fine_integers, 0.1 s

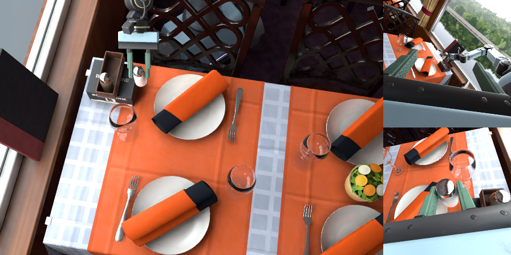R 355 -528 200, 66 -50 -57, -61 -80 0, 37. L 477 109 489, 4 -100 -7, -93 -6 37, 110. Camera 896 -755 1306, -27 22 -94, 59 81 2
35495,-52764,20037,24119,-8151,12712,3668,47661,10858,48914,14451,-9442,9323,11000

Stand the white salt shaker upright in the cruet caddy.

30485,-54923,19508,23596,-8873,12430,2174,47668,10859,48915,14458,-9442,9324,11000
